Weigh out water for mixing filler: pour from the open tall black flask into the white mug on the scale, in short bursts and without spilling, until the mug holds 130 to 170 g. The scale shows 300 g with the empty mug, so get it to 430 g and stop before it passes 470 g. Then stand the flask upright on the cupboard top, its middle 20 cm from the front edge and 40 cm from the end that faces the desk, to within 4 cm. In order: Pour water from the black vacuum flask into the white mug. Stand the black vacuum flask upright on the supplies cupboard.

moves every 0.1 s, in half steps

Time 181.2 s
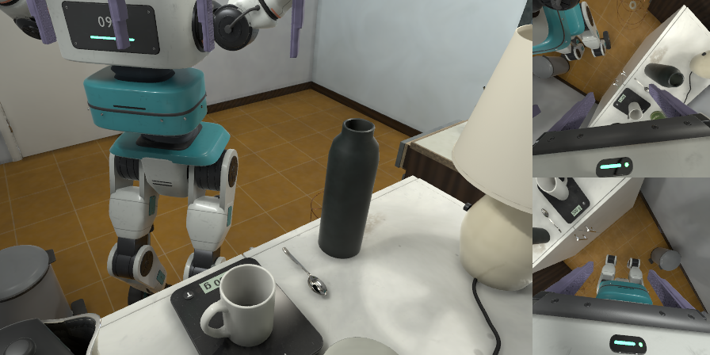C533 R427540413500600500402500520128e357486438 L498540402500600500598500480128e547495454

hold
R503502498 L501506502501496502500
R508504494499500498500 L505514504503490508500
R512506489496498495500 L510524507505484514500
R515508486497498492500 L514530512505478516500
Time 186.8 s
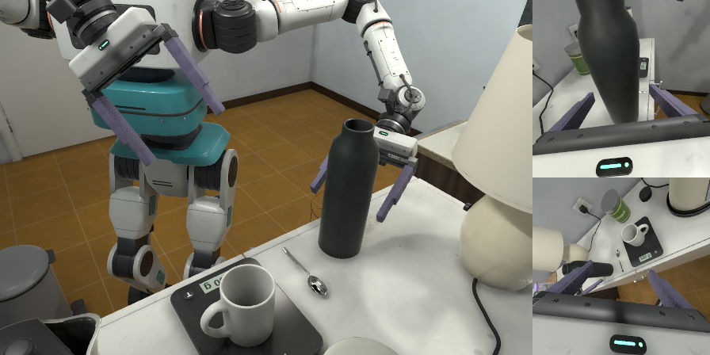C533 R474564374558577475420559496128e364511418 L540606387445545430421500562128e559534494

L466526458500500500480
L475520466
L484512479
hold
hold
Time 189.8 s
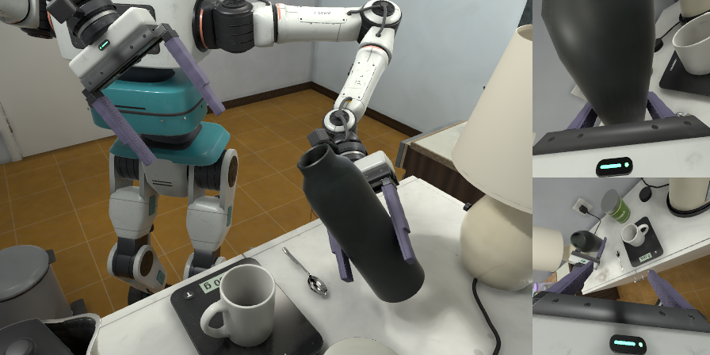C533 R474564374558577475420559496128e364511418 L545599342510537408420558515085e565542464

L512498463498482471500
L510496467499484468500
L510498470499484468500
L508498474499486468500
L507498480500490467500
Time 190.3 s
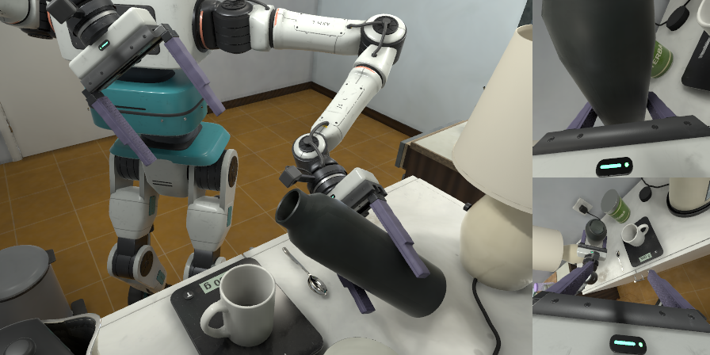C533 R474564374558577475420559496128e364511418 L548600331537527411442581500085e562546445

L504498485502494466500
L501500492502496466500
L500500497502496469500
L500500503502498476500
L498498507501500482500
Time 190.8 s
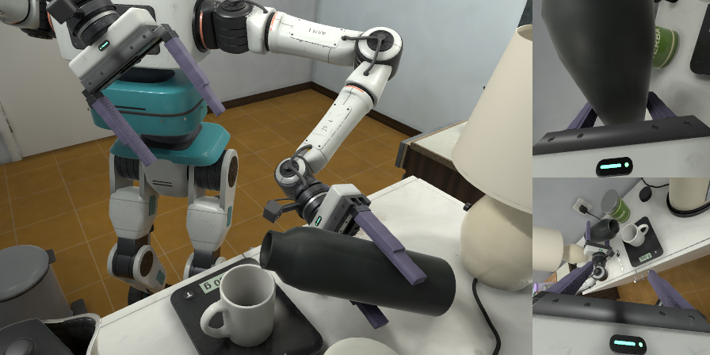C533 R474564374558577475420559496128e364511418 L549601329547515413469595499085e559549435

L498496507502500486500
L498498504502500493500
L500498503
hold
hold
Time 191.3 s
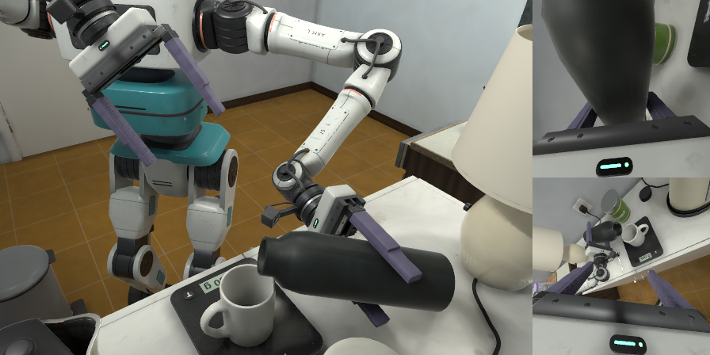C533 R474564374558577475420559496128e364511418 L549601330548512413475597500085e558550434

L500484500500500490500
L500474500501500482500
L501472502503498480500
L501470502501500482500
L498472501501500482500
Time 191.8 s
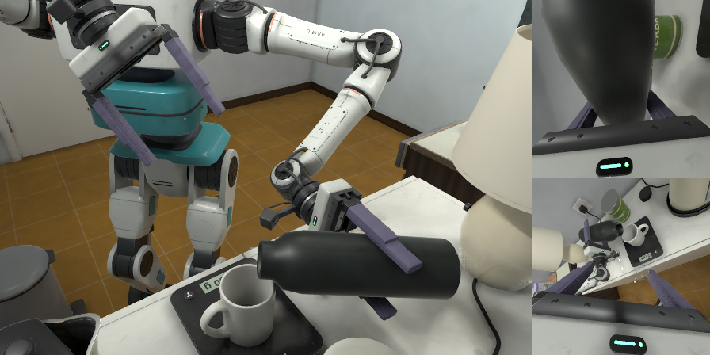C533 R474564374558577475420559496128e364511418 L549596330550506413490599501085e558550434

L498476501501500484500
hold
hold
hold
L498496501
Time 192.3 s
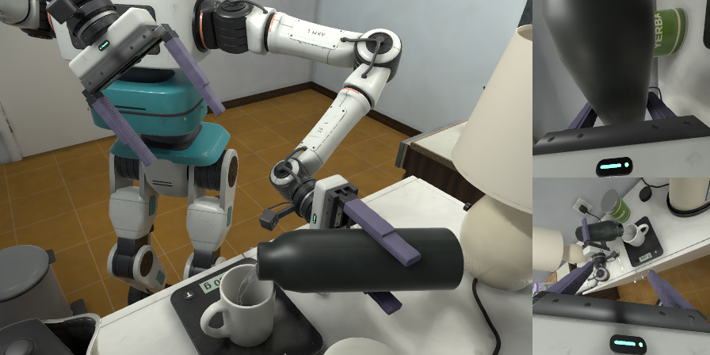C533 R474564374558577475420559496128e364511418 L549593330550502413497600501085e558550434

hold
L498498501
L500510500501500512500
L501520502500500520500
L501514502499500516500
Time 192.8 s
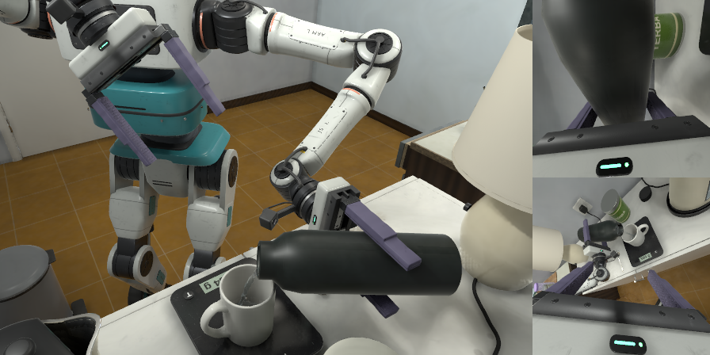C533 R474564374558577475420559496128e364511418 L549595330550505413492600501085e558550434

hold
hold
hold
hold
hold
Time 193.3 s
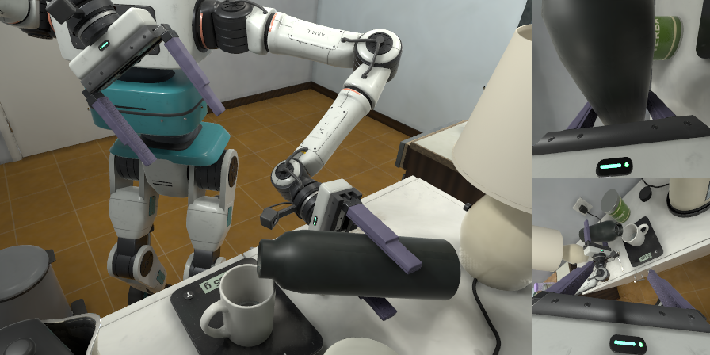C533 R474564374558577475420559496128e364511418 L549597330549507413487599501085e558550434

L498494501502500499500
hold
hold
hold
hold
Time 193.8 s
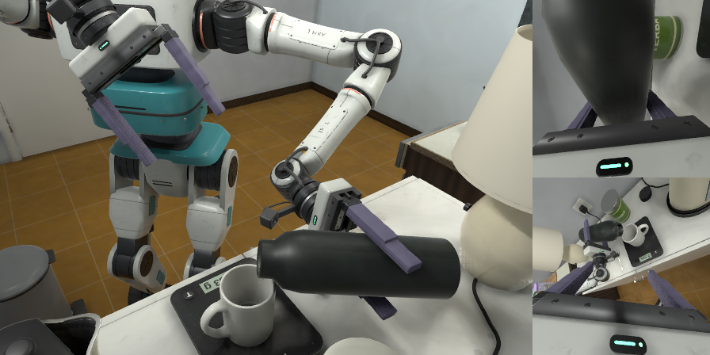C533 R474564374558577475420559496128e364511418 L549596330549507413488599501085e558550434

hold
hold
L498476501500500487500
L497460502501500474500
L496470501501500482500
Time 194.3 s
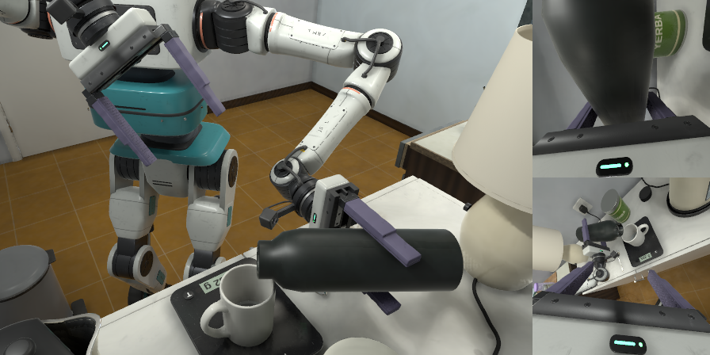C533 R474564374558577475420559496128e364511418 L549592330550502413498600501085e558550434

L498488501
hold
L500496500500500500500
hold
L498500501502500503500
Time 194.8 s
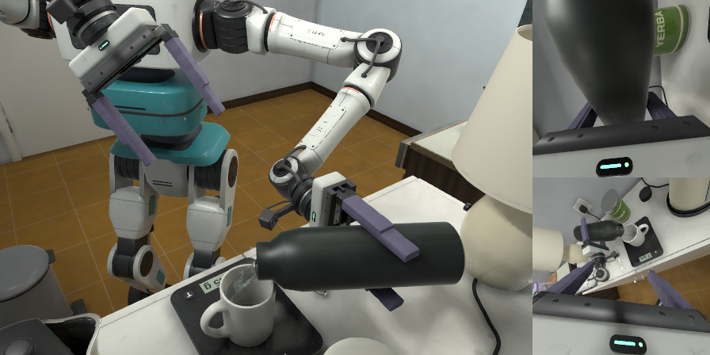C533 R474564374558577475420559496128e364511418 L549591330550500413501600501085e558550434

L501512502501500512500
L503520500500500520500
L501516502499500516500
hold
hold
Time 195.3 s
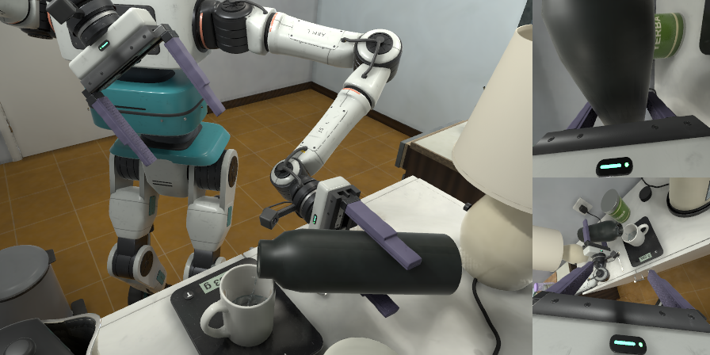C533 R474564374558577475420559496128e364511418 L549595330550505413491600501085e558550434

hold
hold
hold
hold
L498478501502500486500
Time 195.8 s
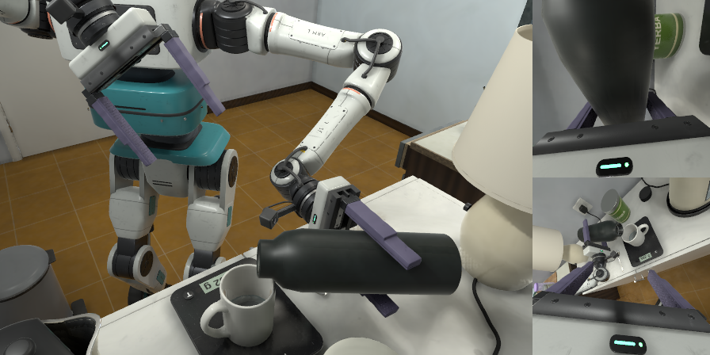C533 R474564374558577475420559496128e364511418 L549595330550505413491600501085e558550434

L496464501502500476500e498492494
L496474501501500484500
L497488500
hold
hold
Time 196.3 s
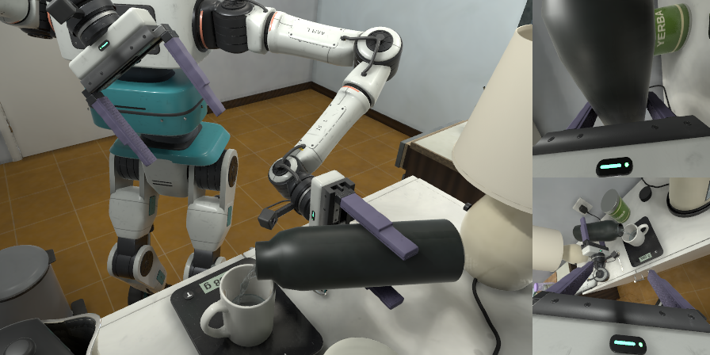C533 R474564374558577475420559496128e364511418 L549590330550500413503600501085e558549434

hold
L501500502501500504500
L503512500500500513500
L503522500500500520500
L501518502501500514500
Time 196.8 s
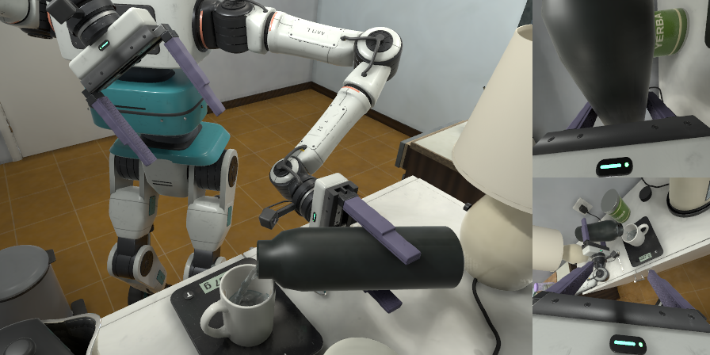C533 R474564374558577475420559496128e364511418 L549593330550503413495600501085e558549434

hold
hold
hold
hold
hold
